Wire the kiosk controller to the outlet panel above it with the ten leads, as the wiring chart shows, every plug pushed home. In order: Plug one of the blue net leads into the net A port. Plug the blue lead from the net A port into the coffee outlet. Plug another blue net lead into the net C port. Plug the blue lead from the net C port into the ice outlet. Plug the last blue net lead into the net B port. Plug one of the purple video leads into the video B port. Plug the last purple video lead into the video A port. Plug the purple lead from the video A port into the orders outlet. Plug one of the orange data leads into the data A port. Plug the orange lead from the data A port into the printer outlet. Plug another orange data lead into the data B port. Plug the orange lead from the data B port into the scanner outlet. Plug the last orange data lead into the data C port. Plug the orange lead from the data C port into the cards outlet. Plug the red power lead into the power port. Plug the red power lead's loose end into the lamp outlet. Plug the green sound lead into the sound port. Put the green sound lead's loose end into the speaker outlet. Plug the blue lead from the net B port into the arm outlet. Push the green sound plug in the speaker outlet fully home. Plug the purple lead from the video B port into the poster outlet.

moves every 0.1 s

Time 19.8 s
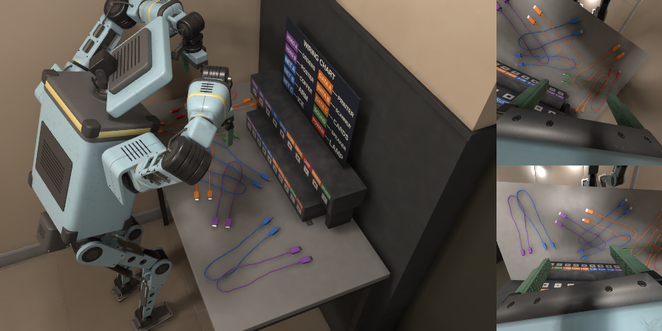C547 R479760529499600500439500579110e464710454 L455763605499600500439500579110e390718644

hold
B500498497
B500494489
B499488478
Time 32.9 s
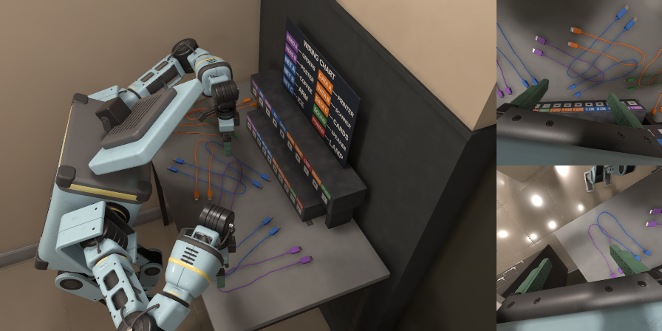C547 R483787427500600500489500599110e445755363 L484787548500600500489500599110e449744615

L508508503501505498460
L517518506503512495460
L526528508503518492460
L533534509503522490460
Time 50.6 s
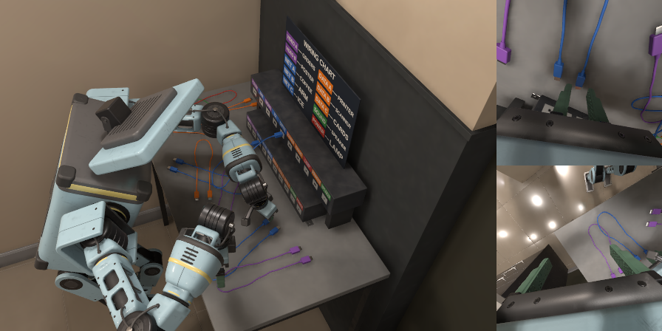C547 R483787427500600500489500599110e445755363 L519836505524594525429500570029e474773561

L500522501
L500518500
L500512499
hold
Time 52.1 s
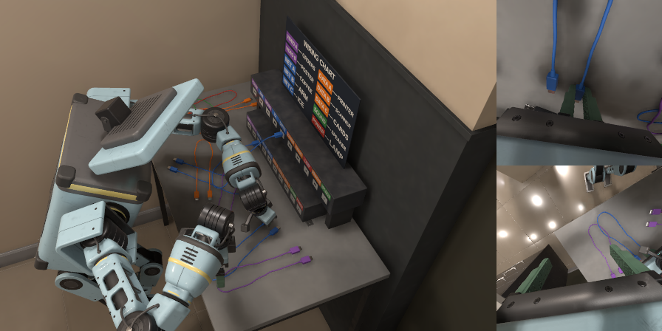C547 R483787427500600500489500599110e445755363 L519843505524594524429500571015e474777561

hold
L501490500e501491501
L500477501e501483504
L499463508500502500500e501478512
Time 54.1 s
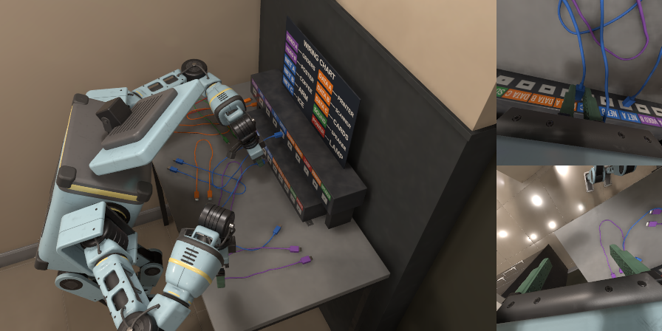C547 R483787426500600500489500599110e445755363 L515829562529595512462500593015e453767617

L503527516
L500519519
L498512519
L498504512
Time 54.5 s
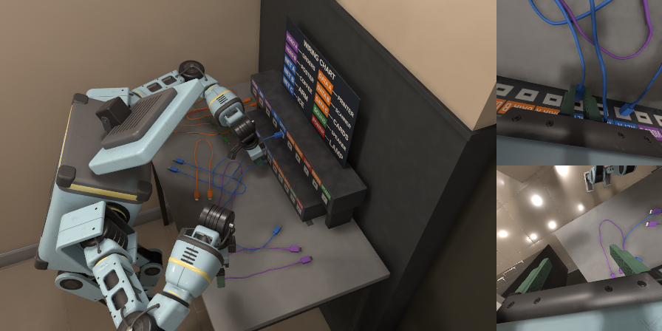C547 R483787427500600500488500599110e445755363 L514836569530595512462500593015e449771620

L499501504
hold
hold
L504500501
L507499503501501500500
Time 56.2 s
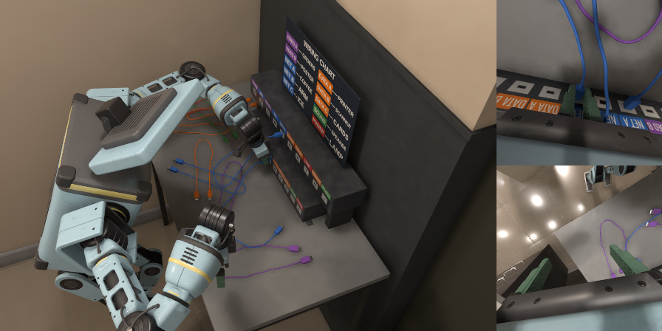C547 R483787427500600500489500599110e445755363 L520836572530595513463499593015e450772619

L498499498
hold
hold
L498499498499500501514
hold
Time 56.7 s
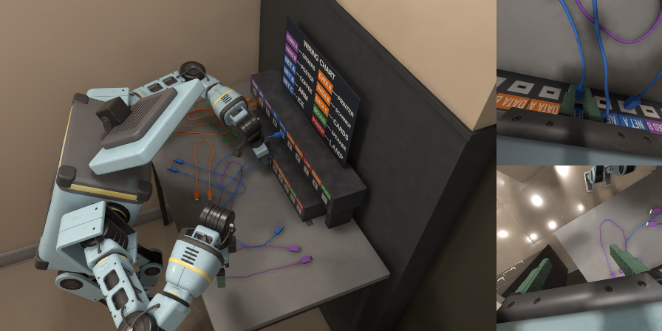C547 R483787427500600500489500599110e445755363 L520836572529595512463499593020e450772619

hold
hold
L499494501
L498483500e498489502
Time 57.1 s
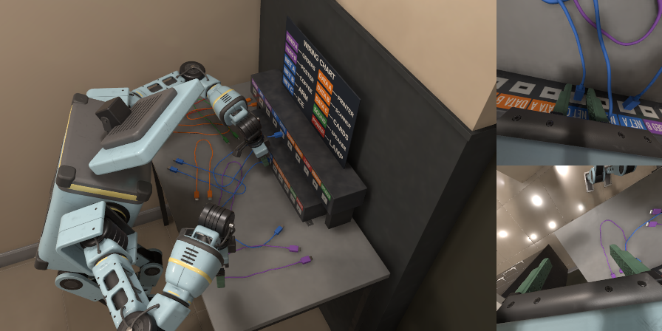C547 R483787427500600500489500599110e445755363 L519835572529595512463500593029e450771620

L494469498e497483503
L489458495e495480505
L484454493500500500500e494479505
L482451492e494479504
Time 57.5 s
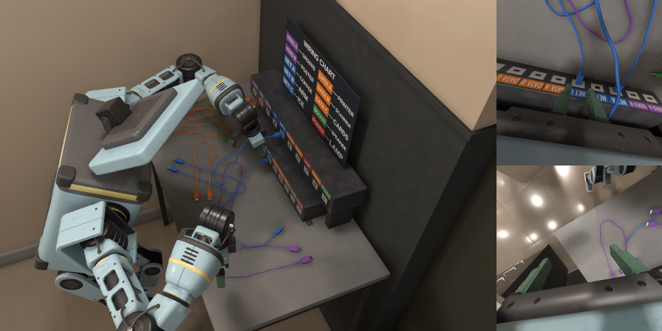C547 R483787427500600500489500599110e445755363 L515818570530595512463500593029e448763621

L485456484500498501500e502480496
L493468470499495502500e515483483
L503484458499492503500e528488468
L510501452499490504500e533496460
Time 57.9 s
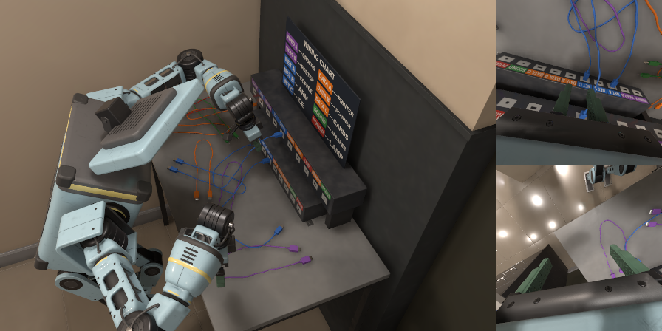C547 R483787427500600500489500599110e445755363 L511804558527595513457500590029e453756615

L513515451498490504500e532504458
L514521453498490503500e528508458
L513522453498490502500e526510455
L513519452498490502500e523511453
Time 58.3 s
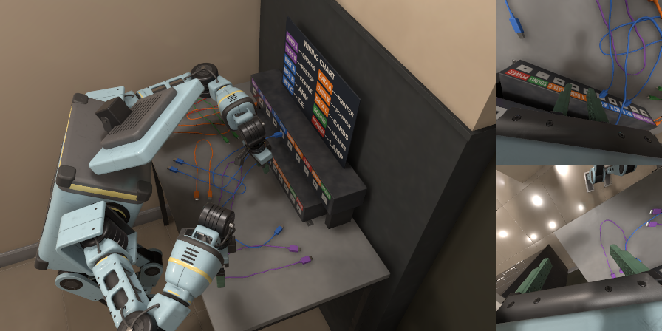C547 R483787427500600500489500599110e445755363 L517812537520597514443499582029e466758595

L514518451498490502500e520510450
L514516450497490502500e516510449
L514515450497490502500e512510447
L514516449497490502500
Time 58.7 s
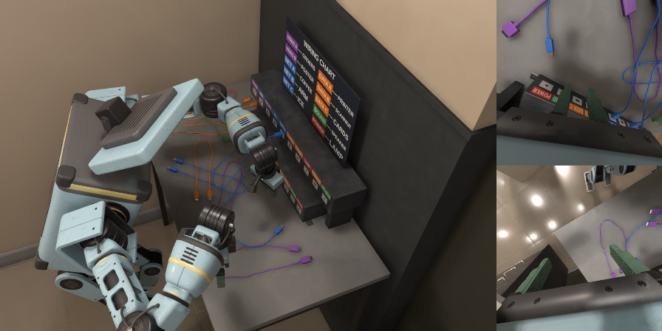C547 R483787427500600500489500599110e445755363 L523819516514598514431499572029e473763572

L513517451497490502500
L513518455497491502500
L510520466498493501500
L506522481499496500500
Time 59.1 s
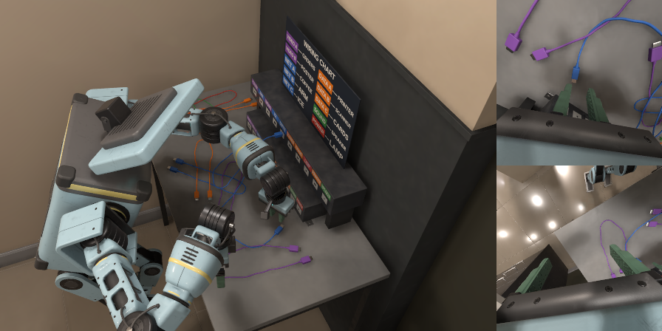C547 R483787426500600500489500599110e445755363 L528827496508599512422499562029e474769549

L503518494
hold
hold
hold
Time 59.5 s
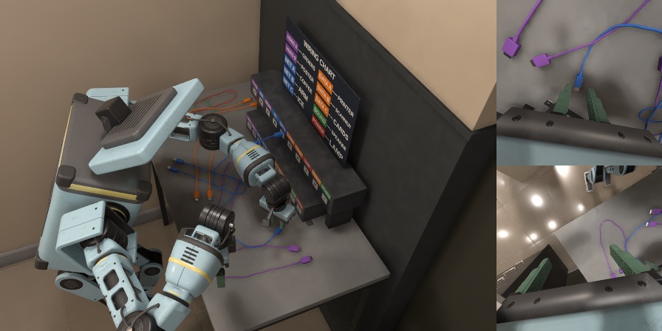C547 R483787427500600500489500599110e445755363 L529831495509599512421500561029e473772546

L500500500
L501505500
L501513501499500500500
L501519501
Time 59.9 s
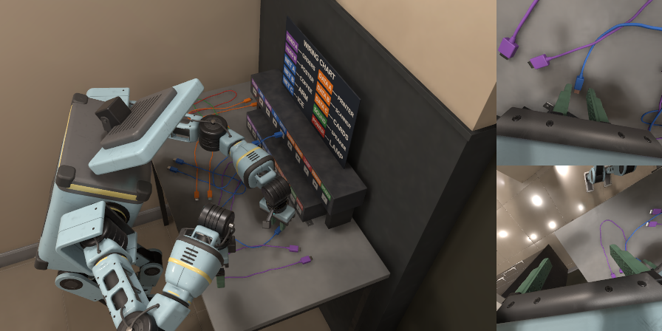C547 R483787427500600500489500599110e445755363 L529835495509599511421500561029e473773546

L502522501
L501521500e498508498
L500518500
L500512500
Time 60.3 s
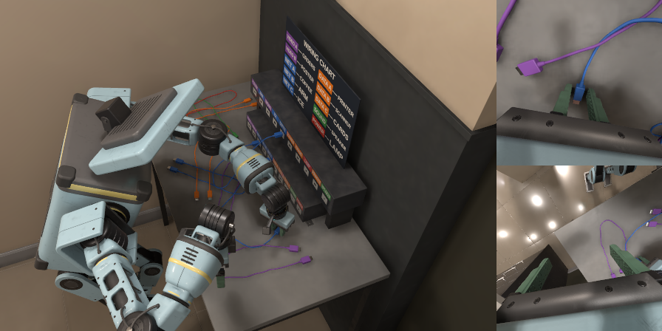C547 R483787427500600500489500599110e445755363 L529843495509599511421500562029e473778545

hold
hold
hold
L500502500500501500471
L501501500
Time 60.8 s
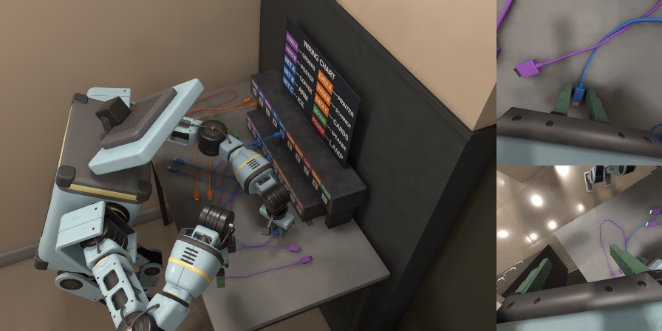C547 R483787427500600500489500599110e445755363 L529844495508599511422500562021e472778545

L501501500
hold
hold
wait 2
L501489500
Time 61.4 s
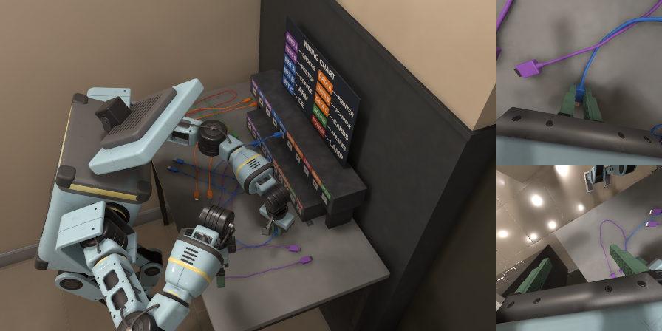C547 R483787427500600500489500599110e445755363 L529844495509599511422500562015e472778545

L500476502
L498464509499501500500
L495461519499503500500
L492468534500505500500e504479545
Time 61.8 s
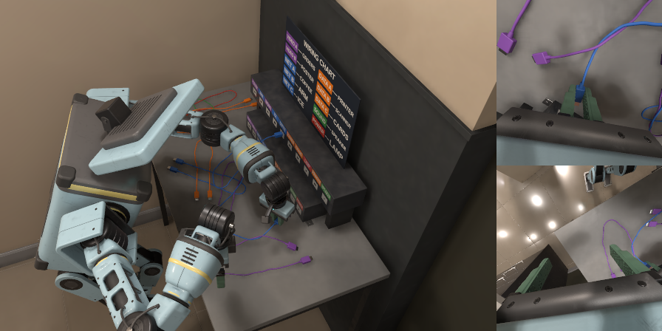C547 R483787426500600500489500599110e445755363 L529830499510599510423501564015e474771553

L490479545500507501500e500484554
L489486550500508501500e496490557
L488486551500508501500e492492555
L487485551500508501500e488492553
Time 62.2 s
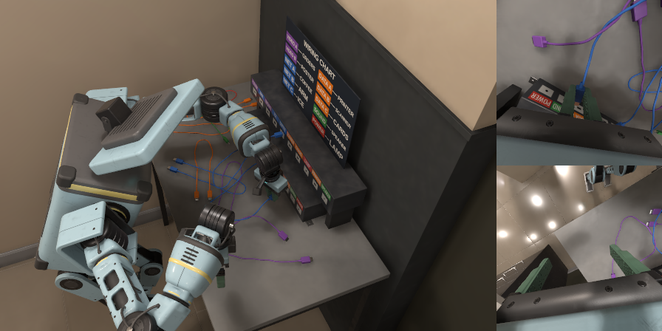C547 R483787427500600500489500599110e445755363 L524822520510599509431501572015e473766578

L487482549500508501500e485491549
L486480548500508501500e483490545
L485477547500507501500e480489543
L485475545500507501500e478489540
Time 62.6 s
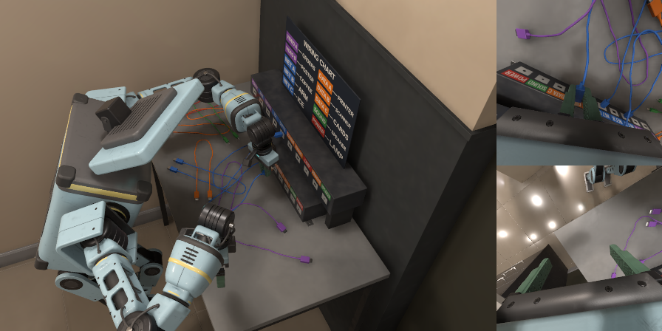C547 R483787427500600500489500599110e445755363 L518813541511599507440501580015e465761598

L484474543500507501500e477488536
L482478545500508501500
L481484547500508501500
L484494550500508501500
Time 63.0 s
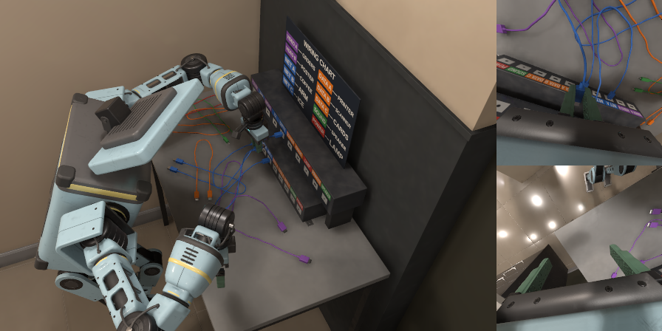C547 R483787426500600500489500599110e445755363 L510804560511599505449501586015e453758615

L489499551500508500500
L497504551500507501500
L505505549501506501500e480503517
L515507539501505500500e490501508
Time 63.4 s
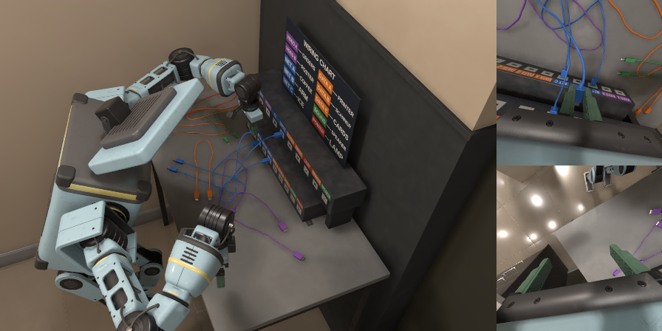C547 R483787427500600500489500599110e445755363 L508805583510599504459501591015e442761626

L522507528500503500500
L523507517
L520507510
L512503504
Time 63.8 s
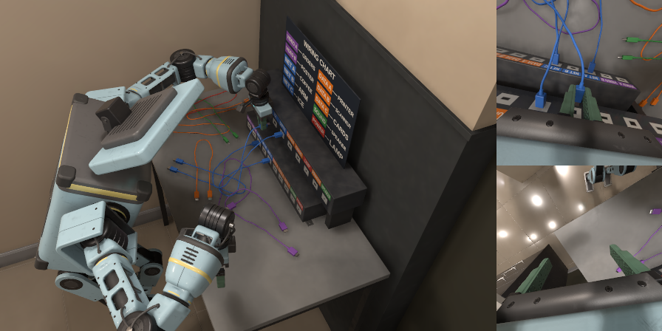C547 R483787427500600500489500599110e445755363 L518808591510599503462501592015e444762625

hold
hold
hold
hold
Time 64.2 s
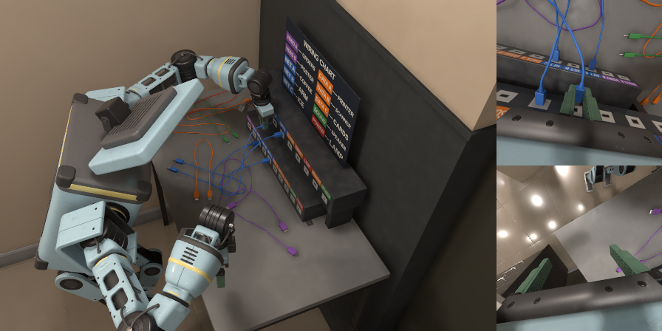C547 R483787427500600500489500599110e445755363 L518808592511599503462501592015e444762624

L502498501500500501500
L504497502
L505498502500500501500
L505499502
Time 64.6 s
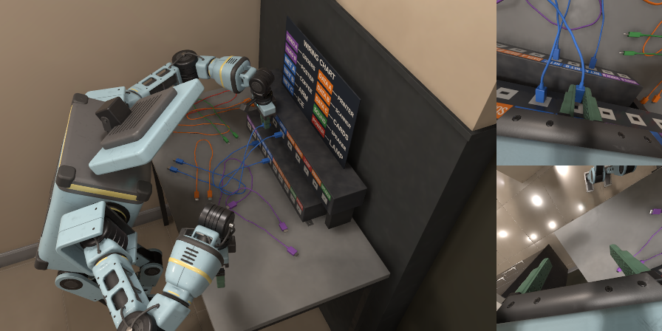C547 R483787427500600500489500599110e445755363 L520807592509600503462501592015e446761623

L506500503
L508500503
L509500503
L510500504
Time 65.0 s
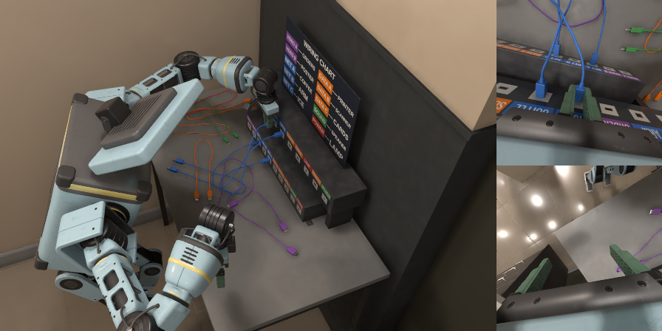C547 R483787427500600500489500599110e445755363 L523807593509600503462500592015e448762621

L509500504
L509500504
L508500504501500498500
hold
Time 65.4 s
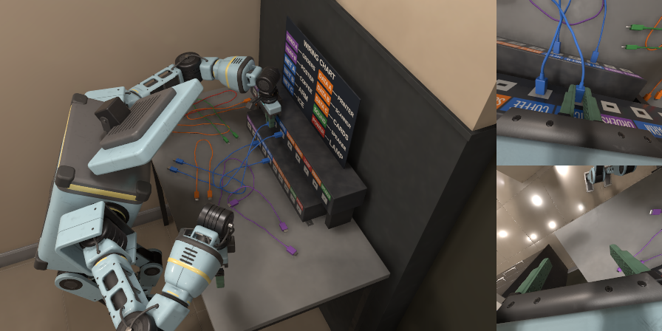C547 R483787426500600500488500599110e445755363 L524807594508600503462500592015e449762620

hold
L502500501
L498500500
hold
